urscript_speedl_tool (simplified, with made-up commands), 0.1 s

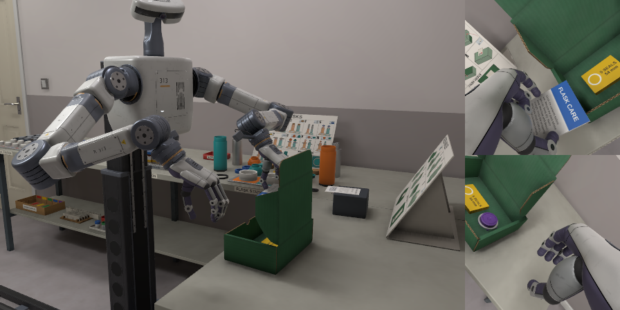R -64 317 876, 5 100 -1, 99 -5 -14, 40, tips 15 19 124, 21 75 125, 4 74 125, -13 75 122, -27 76 110. L 136 350 1190, 0 100 -1, -82 1 57, 40, tips 16 -9 117, 15 -84 116, 6 -45 64, -10 -43 57, -22 -41 51. Base. Camera 1280, 0 20 98, 100 0 0

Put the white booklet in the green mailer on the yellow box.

right: speedl(in_tool([0.000, 0.000, 0.000, 0.00, 0.00, 0.00]), a=5)
right: rq_move(148)
right: set_thumb([0.000, 0.000, 0.000])
right: set_index([0.000, 0.000, 0.000])
right: set_middle([0.000, 0.000, 0.000])
right: set_ring([0.000, 0.000, 0.000])
right: set_little([0.000, 0.000, 0.000])
left: speedl(in_tool([0.221, -0.014, -0.001, -0.01, -0.01, -0.03]), a=5)
left: rq_move(188)
left: set_thumb([0.000, 0.000, 0.000])
left: set_index([0.000, 0.000, 0.000])
left: set_middle([0.000, 0.000, 0.000])
left: set_ring([0.000, 0.000, 0.000])
left: set_little([0.000, 0.000, 0.000])
set_base([0.000, 0.000, 0.00])
